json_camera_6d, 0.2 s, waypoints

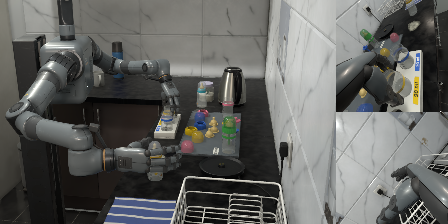R -16 97 1168, 73 -23 64, 68 23 -70, 96, tips 17 -13 122, 29 106 123, 6 107 125, -18 107 121. L 8 -7 2016, 1 95 32, -51 -27 82, 72, tips 16 -2 124, 28 -90 125, 6 -91 125, -13 -40 66. Base. Camera 727, -1 -95 -32
{"right": {"position": [-0.016, 0.097, 1.168], "rotation": [-0.017, -0.946, -0.324, 0.679, 0.227, -0.698], "gripper": 0.096, "thumb": [0.017, -0.013, 0.122], "index": [0.029, 0.106, 0.123], "middle": [0.006, 0.107, 0.125], "ring": [-0.018, 0.107, 0.121]}, "left": {"position": [0.008, -0.007, 2.016], "rotation": [-0.863, 0.165, -0.478, -0.506, -0.270, 0.820], "gripper": 0.072, "thumb": [0.016, -0.002, 0.124], "index": [0.028, -0.090, 0.125], "middle": [0.006, -0.091, 0.125], "ring": [-0.013, -0.040, 0.066]}, "base": [0.000, 0.000, 0.000]}

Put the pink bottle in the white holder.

{"right": {"position": [-0.016, 0.096, 1.168], "rotation": [-0.014, -0.947, -0.321, 0.681, 0.226, -0.697], "gripper": 0.096, "thumb": [0.017, -0.013, 0.122], "index": [0.029, 0.106, 0.124], "middle": [0.006, 0.107, 0.125], "ring": [-0.018, 0.107, 0.121]}, "left": {"position": [0.007, -0.030, 2.008], "rotation": [-0.862, 0.163, -0.480, -0.506, -0.270, 0.819], "gripper": 0.072, "thumb": [0.017, -0.002, 0.124], "index": [0.028, -0.091, 0.125], "middle": [0.006, -0.092, 0.125], "ring": [-0.013, -0.040, 0.066]}, "base": [0.000, 0.000, 0.000]}
